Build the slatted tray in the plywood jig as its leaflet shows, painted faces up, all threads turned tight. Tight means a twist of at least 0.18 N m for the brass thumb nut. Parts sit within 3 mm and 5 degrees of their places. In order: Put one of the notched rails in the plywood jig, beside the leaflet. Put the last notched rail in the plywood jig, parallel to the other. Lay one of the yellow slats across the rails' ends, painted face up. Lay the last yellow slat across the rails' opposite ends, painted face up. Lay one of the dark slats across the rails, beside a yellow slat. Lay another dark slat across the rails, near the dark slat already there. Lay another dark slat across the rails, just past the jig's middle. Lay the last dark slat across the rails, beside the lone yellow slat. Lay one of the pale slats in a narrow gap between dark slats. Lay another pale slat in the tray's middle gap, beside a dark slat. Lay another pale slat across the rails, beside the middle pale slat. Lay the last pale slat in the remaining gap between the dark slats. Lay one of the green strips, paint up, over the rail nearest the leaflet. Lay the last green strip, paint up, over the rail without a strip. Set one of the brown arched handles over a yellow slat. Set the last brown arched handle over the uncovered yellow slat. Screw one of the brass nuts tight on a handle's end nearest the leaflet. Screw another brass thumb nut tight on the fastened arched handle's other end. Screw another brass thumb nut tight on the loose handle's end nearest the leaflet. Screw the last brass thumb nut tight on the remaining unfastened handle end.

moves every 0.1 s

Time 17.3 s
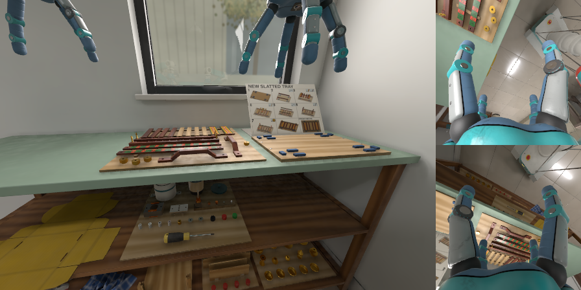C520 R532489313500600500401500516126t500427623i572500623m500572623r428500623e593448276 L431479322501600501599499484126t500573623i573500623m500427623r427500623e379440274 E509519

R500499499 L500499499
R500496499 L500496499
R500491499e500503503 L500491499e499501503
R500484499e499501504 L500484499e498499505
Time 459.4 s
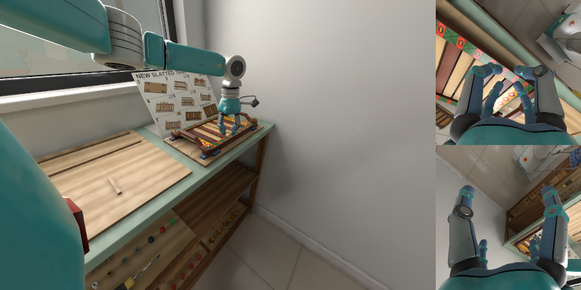C532 R576483283500600500426500567126t500427623i572500623m500572623r428500623e608458227 L514560374500600500567500426030t500522623i522500623m500478623r478500623e453494343 E542532

B427500501
B427500501
B429500501
B431500501
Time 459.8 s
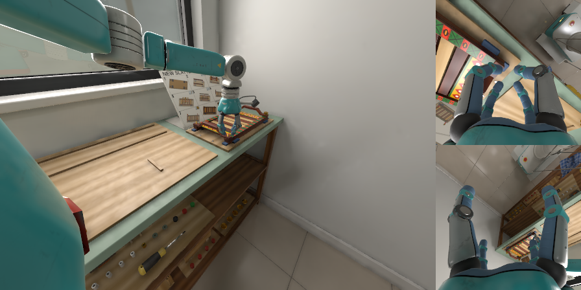C532 R576483283500600500426500567126t500427623i572500623m500572623r428500623e608458227 L514560374500600500567500426030t500522623i522500623m500478623r478500623e453494343 E542532

B434500501
B438500501
B442500501
B447500501
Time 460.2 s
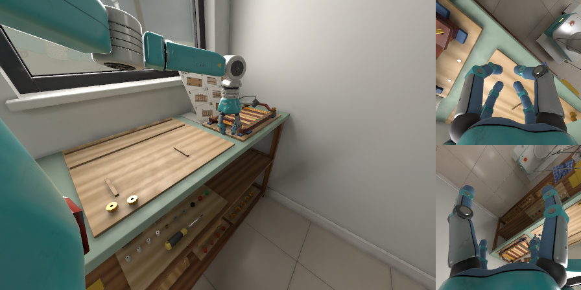C532 R576483283500600500426500567126t500427623i572500623m500572623r428500623e608458226 L514560374500600500567500426030t500522623i522500623m500478623r478500623e453494342 E542532

B454500501
B461500501
B467500501
B474500501
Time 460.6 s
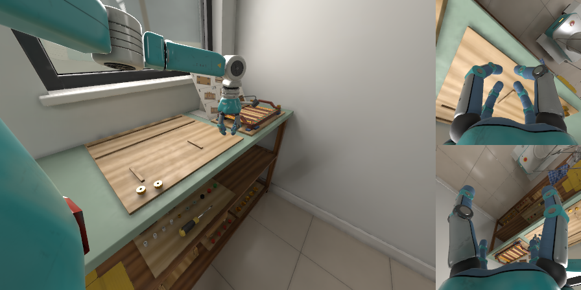C532 R576483283500600500426500567126t500427623i572500623m500572623r428500623e607458225 L514560374501600500567500426030t500522623i522500623m500478623r478500623e452494341 E542532

B483500500
B491500500
hold
hold
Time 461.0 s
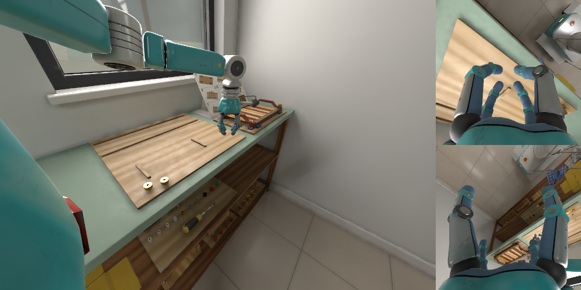C532 R576483283500600500426500567126t500427623i572500623m500572623r428500623e606458224 L514560374500600500567500426030t500522623i522500623m500478623r478500623e451494340 E542532

hold
hold
L496498495500496500500t500505500i505500500m500495500r495500500
L491498491500491500500t500506500i506500500m500494500
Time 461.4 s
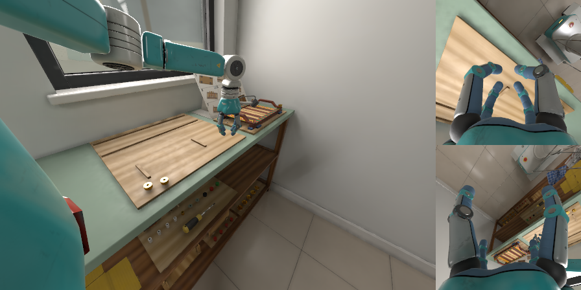C532 R576483283500600500426500567126t500427623i572500623m500572623r428500623e606458224 L514560374500600500569500428032t500523623i523500623m500477623r477500623e450494340 E542532

L483499484500483500500
L476499475500475500500
L467498466500466500500
L461497460500459500500r499500500
